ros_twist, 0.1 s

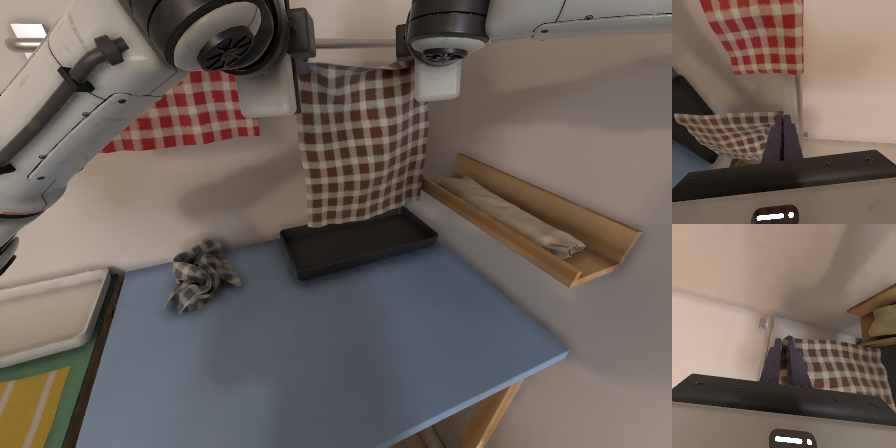R 689 -142 401, 96 -21 -19, -21 -9 -97, 11. L 611 51 399, 98 -11 -19, 20 8 98, 2. Base. Head 0 32. Camera 160 0 427, 85 0 -53, 0 -100 0

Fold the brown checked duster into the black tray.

right_twist: {linear: {x: 0.027, y: 0.002, z: -0.101}, angular: {x: 0.00, y: 0.00, z: 0.00}}
right_gripper: {position: 0.005}
left_twist: {linear: {x: 0.028, y: 0.002, z: -0.099}, angular: {x: 0.00, y: 0.00, z: 0.00}}
left_gripper: {position: 0.000}
cmd_vel: {linear: {x: 0.000, y: 0.000}, angular: {z: 0.00}}
head: {pan: 0.00, tilt: 0.00}
